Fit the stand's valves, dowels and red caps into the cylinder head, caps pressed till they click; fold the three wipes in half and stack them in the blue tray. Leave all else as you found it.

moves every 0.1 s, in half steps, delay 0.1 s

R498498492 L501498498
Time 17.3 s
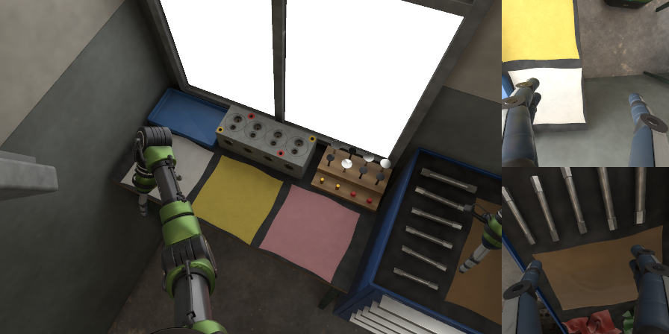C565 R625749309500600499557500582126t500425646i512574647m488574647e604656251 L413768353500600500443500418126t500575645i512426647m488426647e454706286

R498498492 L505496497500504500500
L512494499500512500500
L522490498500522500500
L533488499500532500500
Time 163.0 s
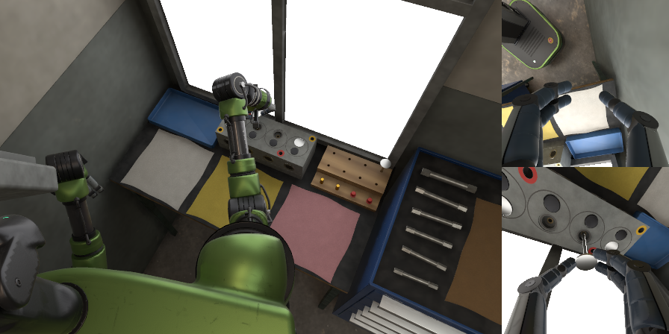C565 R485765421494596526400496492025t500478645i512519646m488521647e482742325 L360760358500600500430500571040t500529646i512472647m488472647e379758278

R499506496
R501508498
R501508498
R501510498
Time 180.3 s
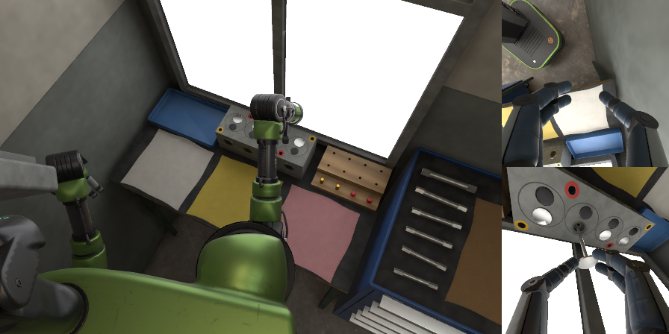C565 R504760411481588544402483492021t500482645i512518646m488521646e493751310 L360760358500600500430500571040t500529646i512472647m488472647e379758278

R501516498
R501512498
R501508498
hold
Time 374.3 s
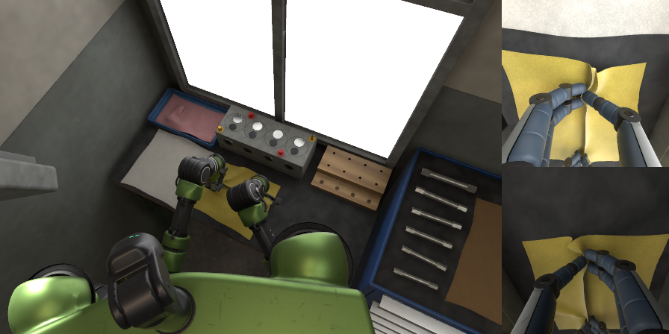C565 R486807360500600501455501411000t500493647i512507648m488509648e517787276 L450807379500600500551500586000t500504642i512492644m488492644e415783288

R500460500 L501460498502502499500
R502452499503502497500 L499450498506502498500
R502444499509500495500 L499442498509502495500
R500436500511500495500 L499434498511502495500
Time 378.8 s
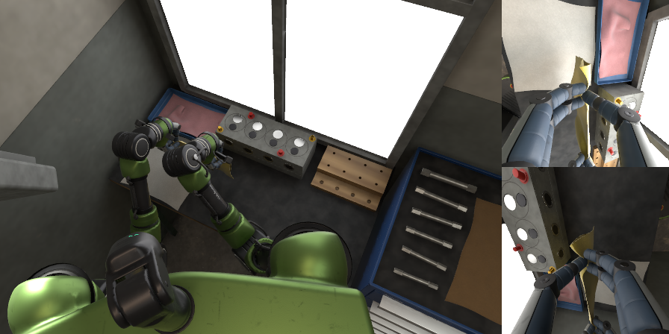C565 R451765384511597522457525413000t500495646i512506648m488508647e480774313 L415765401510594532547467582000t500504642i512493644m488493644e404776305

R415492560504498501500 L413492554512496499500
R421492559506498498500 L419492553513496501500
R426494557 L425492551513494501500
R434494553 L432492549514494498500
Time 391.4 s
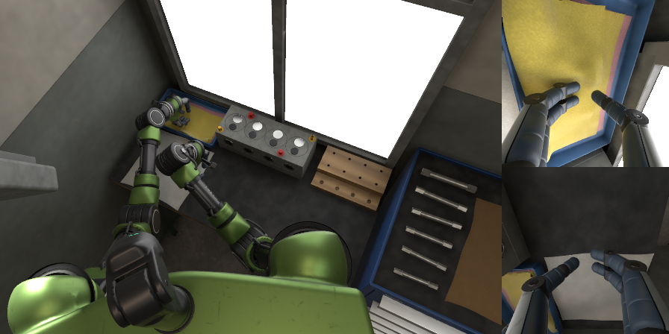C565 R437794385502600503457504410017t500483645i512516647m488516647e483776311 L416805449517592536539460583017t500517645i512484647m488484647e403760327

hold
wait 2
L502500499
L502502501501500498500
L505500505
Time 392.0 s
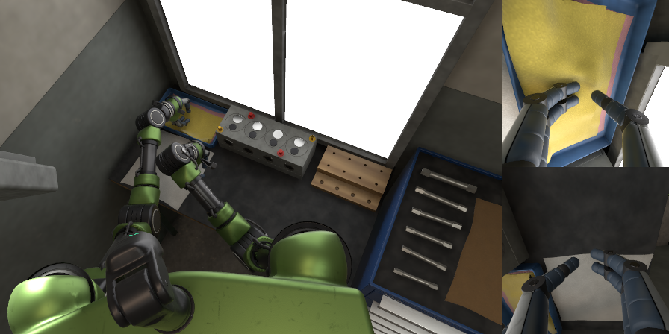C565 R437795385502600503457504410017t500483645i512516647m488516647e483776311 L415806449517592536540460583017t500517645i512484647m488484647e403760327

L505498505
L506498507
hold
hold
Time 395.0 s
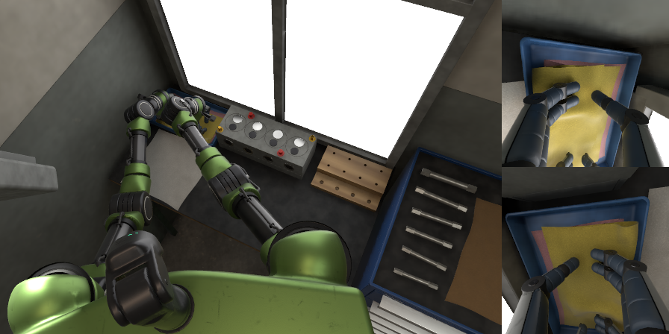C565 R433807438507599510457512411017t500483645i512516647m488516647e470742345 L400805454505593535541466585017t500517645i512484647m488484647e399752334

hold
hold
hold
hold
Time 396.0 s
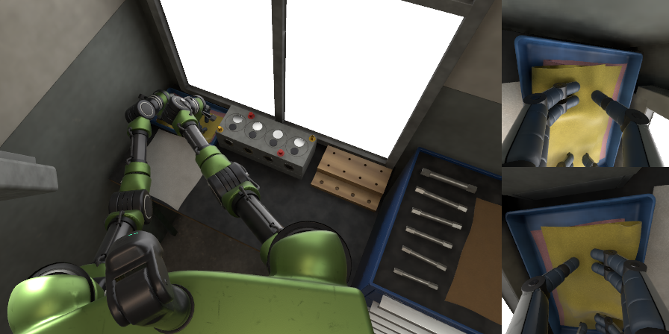C565 R433807439507599510457512411017t500483645i512516647m488516647e470741347 L400806455505593535541466585017t500517645i512484647m488484647e399751335

hold
L504498499
hold
hold
hold
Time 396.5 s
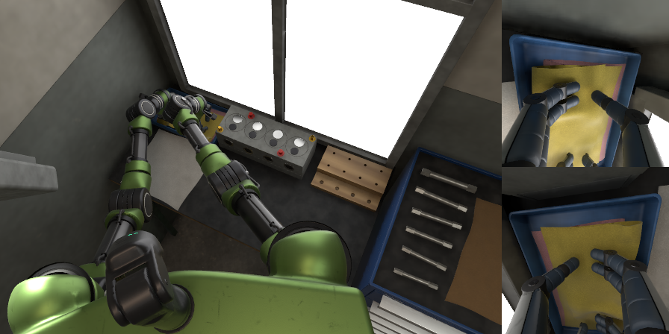C565 R434807440507599510457512411017t500483645i512516647m488516647e470740347 L400806456505594535540466585017t500517645i512484647m488484647e399750335

R503492495 L501492496
R503486495502498499500 L501484496
R504474493 L502474493
R503466489504500499500 L502464491500502500500
R499454471502500501500 L497456474496502501500
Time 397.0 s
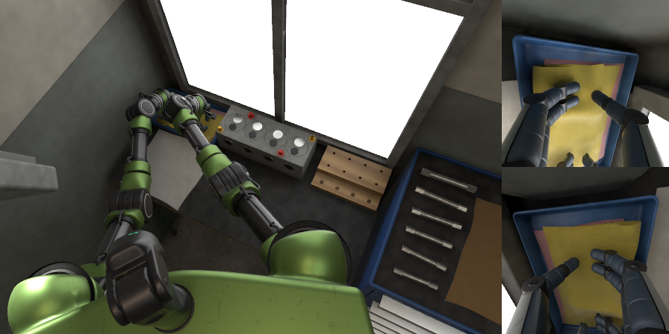C565 R434804440507599511458513410017t500483645i512516647m488516647e471743345 L400804456505594535540466585017t500517645i512484647m488484647e399752334

R495450450501500502500 L490452455492502502500
R489450428499500502500 L484456434488500503500
R487456414497500503500 L481460420486500502500
R485474407495500503500 L480476410482500503500
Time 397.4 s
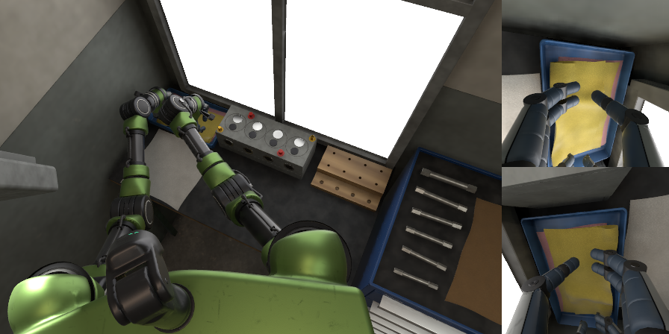C565 R432796432506599512457513411017t500483645i512516647m488516647e472753338 L398796448504595531542470586017t500517645i512484647m488484647e398758328

R486490400493500504500 L478490404478502502500
R484502395491500505500 L477502400474502503500
R483506393489500505500 L474506397472502503500
R482508393488500503500 L474508397474502503500
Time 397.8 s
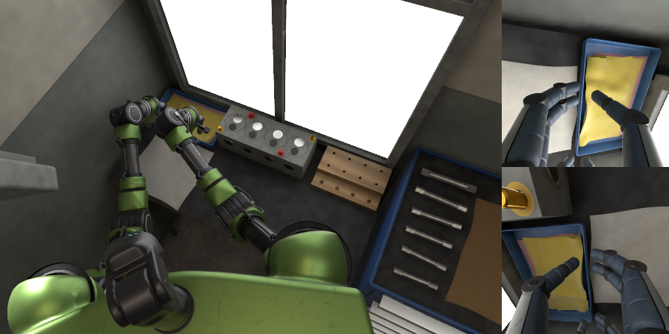C565 R429794414503600508457509410017t500483645i512516647m488516647e474762328 L394794431503598519543482589017t500517645i512484647m488484647e397765321

R481510397488500503500 L475508401474502503500
R481510408490500503500 L477510413478500504500
R481512422492500502500 L481510429482500503500
R484510442494500502500 L485510446486500502500
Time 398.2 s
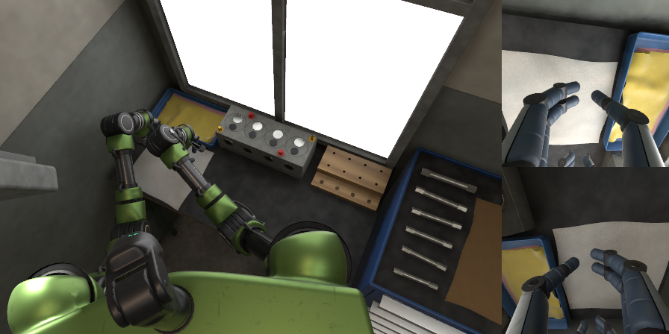C565 R426796397501600503457503410017t500483645i512516647m488516647e475768320 L389796415501600506543495590017t500517645i512484647m488484647e396770315

R489508459 L490506461490500501500
R494504477496500501500 L496504476
hold
hold
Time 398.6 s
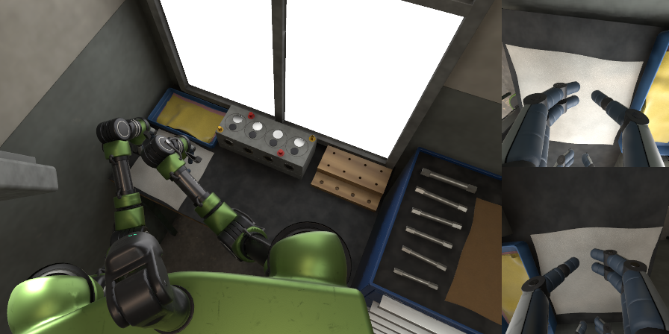C565 R423798391500600500457500410017t500483645i512516647m488516647e475769318 L387798408500600500543500590017t500517645i512484647m488484647e396771312

L502498499
hold
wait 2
R501502498t500491500i500509500m500509500 L501502498t500509500i500491500m500491500
R501506498t500483500i500517500m500517500 L502506499t500517500i500483500m500483500
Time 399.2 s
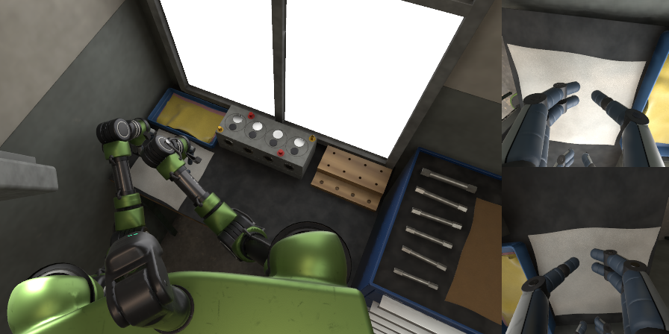C565 R423798391500600500457500410020t500481645i512517647m488518647e475769318 L387798408500600500543500590020t500519645i512482647m488482647e396771313

R501514498t500482500i500519500m500518500 L502514499t500518500i500482500m500482500
R501518498i500513500 L502518499
R501522498 L501522498
R501520498501500502500 L501520498
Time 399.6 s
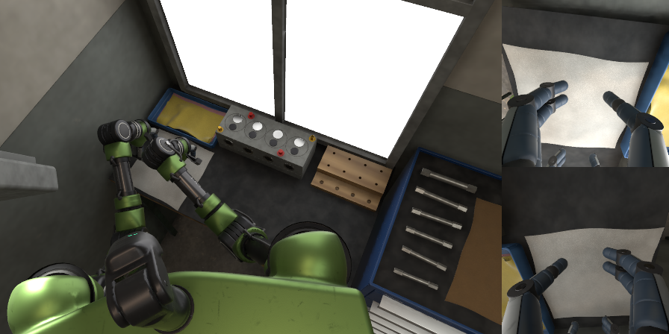C565 R423801391500600500457500410054t500464645i512535647m488535647e475769317 L387801409500600500543500590054t500536645i512465647m488465647e396771312

R501520498 L501520498501502502500
R501518498m500501500 L502520499m500499500
R501518498 L504520499
R501518498 L502518499
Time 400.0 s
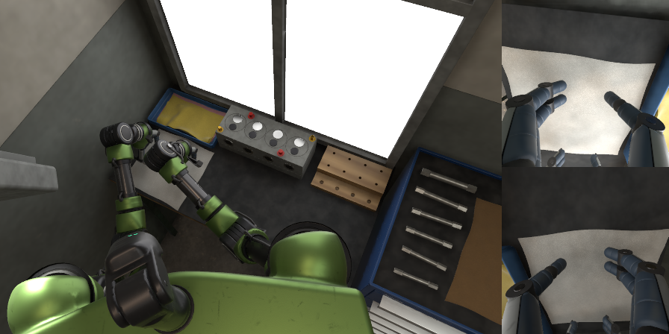C565 R423804390500600500457500410056t500463645i512536647m488536647e476770316 L387805409500600500544500590056t500537645i512464647m488464647e396772311

R501516498 L501516498
R502514499 L501514498
R502512499 L501512498
R502510499 L502508499
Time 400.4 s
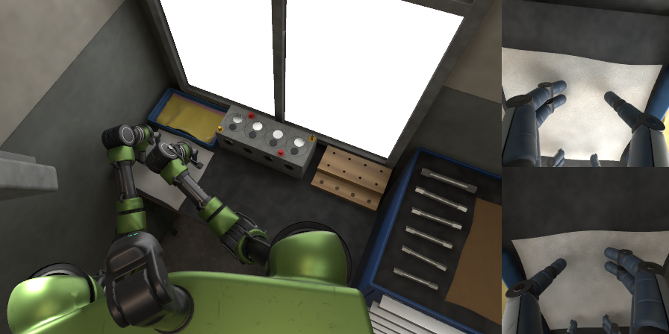C565 R423807390500600500457500410056t500463645i512536647m488536647e477770316 L387808409500600500544500590056t500537645i512464647m488464647e396772310

R501508498 L502506499
L502504499
R501502498
hold
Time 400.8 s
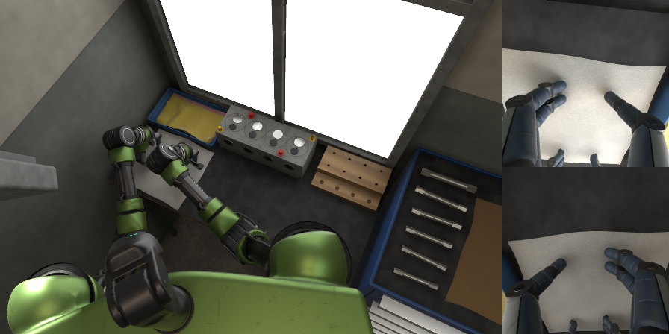C565 R423809390500600500457500410056t500463645i512536647m488536647e477771316 L387809409500600500544500590056t500537645i512464647m488464647e396773310

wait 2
L501498498
R502502499 L501502498
L501504498
R502502499 L501506498
R502502499
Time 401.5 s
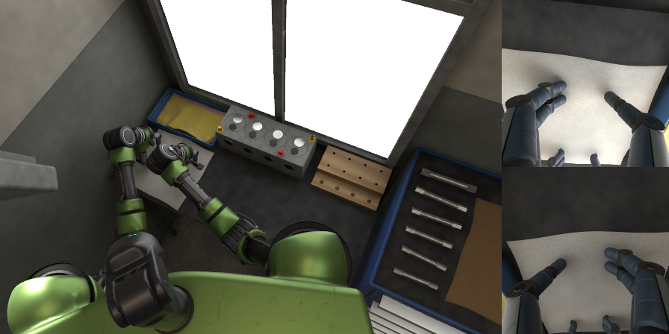C565 R423809390500600500457500410056t500463645i512536647m488536647e477771316 L387809409500600500544500590055t500537645i512465647m488464647e396773310

R502504499 Li500499500
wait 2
Rt500508500i500492500m500492500 Lt500492500i500508500m500508500
Rt500512500i500488500m500488500 Lt500488500i500512500m500512500
Rt500512500m500488500 Lt500488500
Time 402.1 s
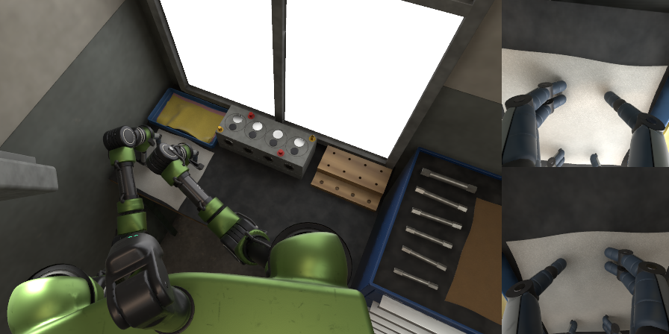C565 R423809390499600500457499410051t500466645i512535647m488534647e477771316 L387809409499600500544500590052t500534645i512467647m488465647e396772310

Ri500496500 L502506499m500501500
Rt500508498i500492498m500494498 Lt500492498i500505499m500509499
Rt500515494i500484496m500488496 Lt500485495i500511497m500517497
Rt500520492i500479495m500484495 Lt500480492i500515495m500523495
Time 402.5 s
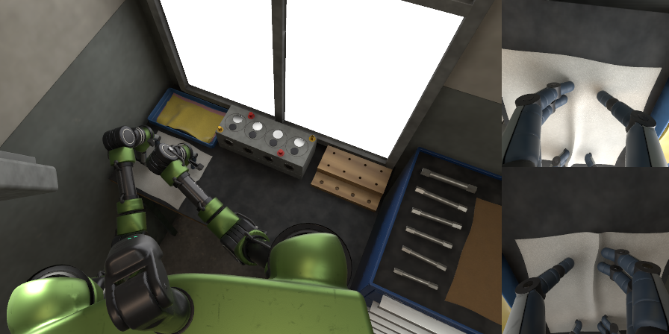C565 R423809390499600499457499410032t500478644i512530646m488523646e477771316 L387809408500600500544501590034t500523645i512477646m488466647e396772310

Rt500516494i500483496m500486496 Li500513496m500523495
R501500498t500510497i500489498m500490498 L504502499t500490496i500510497m500517496
R501498498t500505499i500493499 L501496498500500500500t500513507i500491504m500497503
R503500497t500505500i500492499m500495500 Lt500507506i500496504m500497503
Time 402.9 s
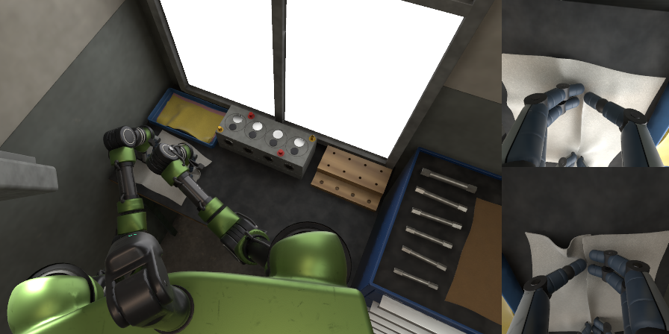C565 R423809391500600500457500410000t500494639i512513643m488508642e477771316 L387810409500600500544500590000t500505638i512492642m488488643e396773310

Ri500492498 Lt500498501i500502501m500503500
Rt500505499i500491498m500496500 Lt500485494i500512496m500510497
Rt500506498i500492498m500495499 Lt500486494i500512496m500511497
Rt500482506i500513504m500514504 Lt500515505i500489503m500491503
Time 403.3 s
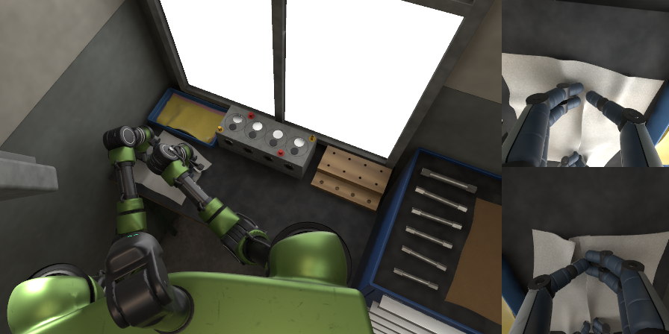C565 R423810390500600500457500410000t500497639i512507642m488506643e477771316 L387810409500600499544501590000t500504640i512493643m488490643e396773310

Ri500517505m500518504 Lt500520507m500486504
Ri500519505m500520504
Rt500492502i500516504m500516503 Li500492502
Rt500494501i500512502m500511502 Lt500506501i500495501m500494501
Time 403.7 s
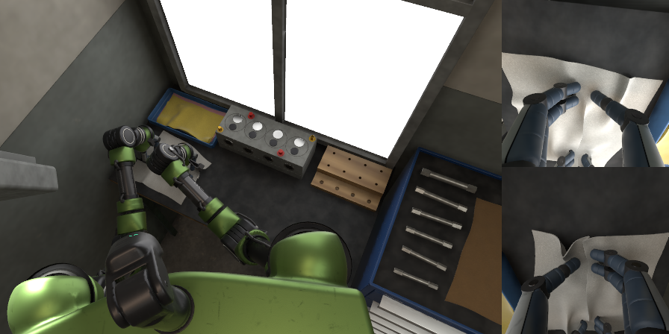C565 R423809390499600500457500410021t500482644i512519646m488521646e477771316 L387809408500600500544501590019t500518645i512483646m488481646e396772310

Rt500495502i500510502 Lt500506501i500495501
Ri500508502m500505502 Lm500496501
Rm500503501 Lt500506501
Ri500506502 Lt500506501i500496501
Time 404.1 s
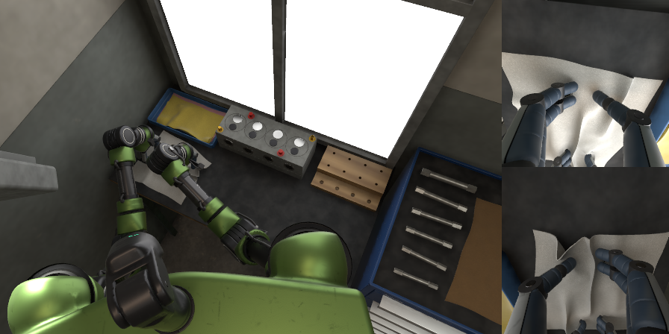C565 R423809391499600500457500410029t500478646i512523647m488525647e477771316 L387809409500600499544501590024t500520645i512480646m488479646e396772310

Ri500505501m500501501
R501504496i500504501m500500501 L502500499t500513501i500489501m500490501
R499498496t500499500i500503502 L502494499t500515501i500486501m500487501
R499494496m500499501 L502490499t500515500i500486500m500487501
R498492494i500501501m500499500 L504486499502498499500t500508500m500492500
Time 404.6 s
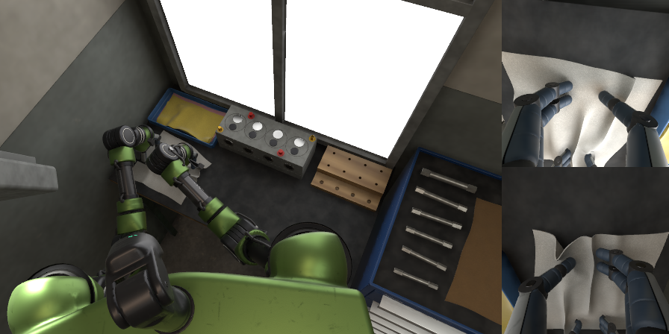C565 R423809391500600500457500410030t500477646i512524648m488524648e477771316 L387809409500600499544501590048t500534646i512469647m488469647e396772310

R498492492t500501499m500497499 L506482500t500498500i500501500m500502500
R494494487i500497499m500497499 L510484499t500494500i500505500m500505499
R492500486i500496498 L510486499t500494500i500506500
R493504489t500501500
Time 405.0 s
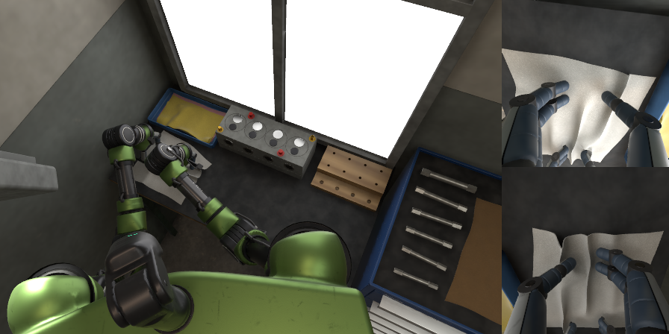C565 R422808389500600500457500410027t500478645i512523647m488521647e476771315 L388806409500600500543500590044t500531646i512470647m488470647e397772311

R498508494i500497499 Lm500502500
Lm500501500
Ri500499500
hold
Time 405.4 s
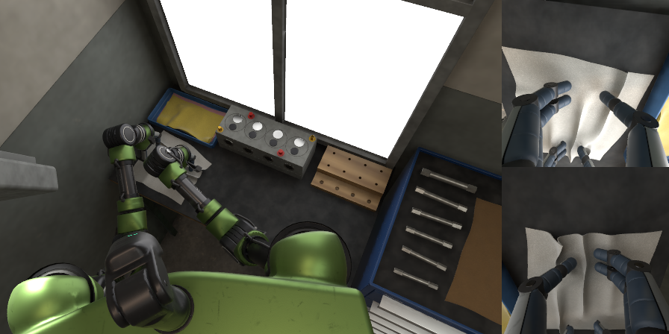C565 R421809388500600500457500410025t500479645i512520647m488521647e476771315 L388806409500600500543500590041t500530646i512472647m488472646e397772311

hold
Rt500505500i500495500m500494500
L504498499
Rt500505500i500495500
Rt500505500i500495500m500493499
Rt500505500i500495500m500493499
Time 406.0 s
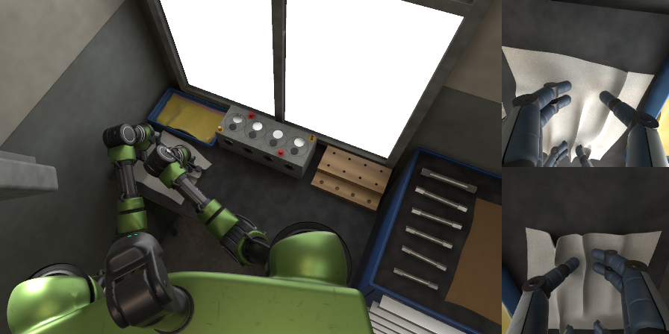C565 R421809388499600500457500410015t500484645i512515647m488517647e476771315 L389806409500600500543500590041t500530646i512472647m488472646e397772311

Rt500505500i500495500
Rt500505500i500495500m500495500
Rt500505500i500494500m500495500
Rt500505500i500494499m500495500
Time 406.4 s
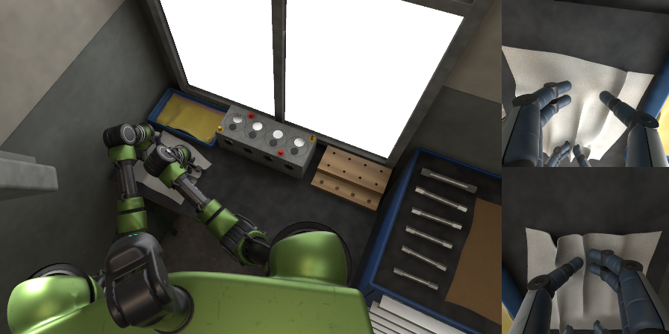C565 R421809388500600500457500410004t500490645i512512647m488510647e476771315 L389806409500600500543500590041t500530646i512472647m488472646e397772311

Rt500505500i500493499m500495500
Rt500505500i500493499m500494500
Rt500502499i500498499m500493499
Rt500503499i500497499m500497499
